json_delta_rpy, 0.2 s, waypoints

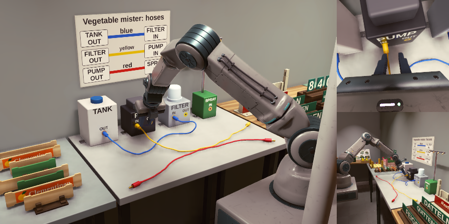R 704 105 924, 49 -9 -87, -17 -99 0, 26. Camera -408 799 1490, 75 -55 -37, -58 -81 1

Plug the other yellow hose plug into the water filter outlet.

{"arm": {"position": {"x": -23.0, "y": -35.5, "z": 14.0}, "rotation": {"roll": -0.1, "pitch": 0.1, "yaw": -9.4}}}
